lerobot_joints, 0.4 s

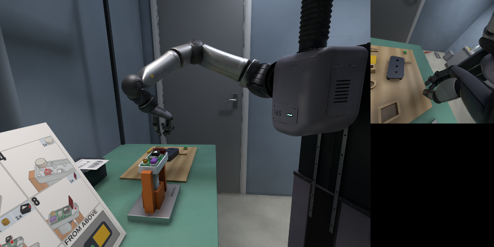R joints 125 32 37 88 129 100 27, 439 -229 161, 6 -19 -98, -98 -18 -2, 6, tips 13 30 104, 20 49 105, 5 49 105, -8 34 55. Torso joints 808. Base. Camera 499 407 329, -22 -95 -21, -97 23 -4
{"j1.pos": 124.7, "j2.pos": 32.0, "j3.pos": 37.2, "j4.pos": 88.1, "j5.pos": 128.7, "j6.pos": 99.8, "j7.pos": 26.6, "grip.pos": 8, "thumb_x.pos": 12.7, "thumb_y.pos": 30.0, "thumb_z.pos": 104.1, "index_x.pos": 20.4, "index_y.pos": 48.8, "index_z.pos": 105.3, "middle_x.pos": 4.8, "middle_y.pos": 48.7, "middle_z.pos": 104.7, "ring_x.pos": -8.4, "ring_y.pos": 34.0, "ring_z.pos": 55.4, "t1.pos": 808.3, "forward.pos": 0.0, "left.pos": 0.0, "turn_left.pos": 0.0}

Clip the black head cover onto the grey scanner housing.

{"j1.pos": 123.8, "j2.pos": 35.5, "j3.pos": 32.1, "j4.pos": 82.6, "j5.pos": 132.6, "j6.pos": 100.7, "j7.pos": 37.0, "grip.pos": 8, "thumb_x.pos": 12.9, "thumb_y.pos": 29.8, "thumb_z.pos": 104.1, "index_x.pos": 20.4, "index_y.pos": 48.0, "index_z.pos": 105.3, "middle_x.pos": 4.8, "middle_y.pos": 48.8, "middle_z.pos": 104.7, "ring_x.pos": -8.4, "ring_y.pos": 34.0, "ring_z.pos": 55.6, "t1.pos": 808.3, "forward.pos": 0.0, "left.pos": 0.0, "turn_left.pos": 0.0}
